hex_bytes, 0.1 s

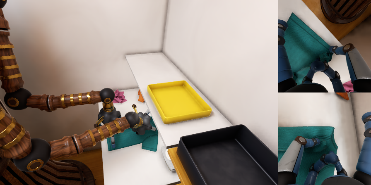R 70 788 702, 32 77 56, 86 0 -50, 49, tips 0 -35 179, 140 0 161, 0 34 179, 26 0 113. L -163 787 675, -2 100 8, -97 0 -26, 50, tips 0 35 179, 139 0 161, 0 -35 179, 26 0 113. Camera 1615, 2 59 81, 100 -3 0

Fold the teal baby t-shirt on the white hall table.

83480B790800800800BEF8008008008008008008008008008008008007F67FF78F80A8417FFBDE800800800800800800800800800800800800
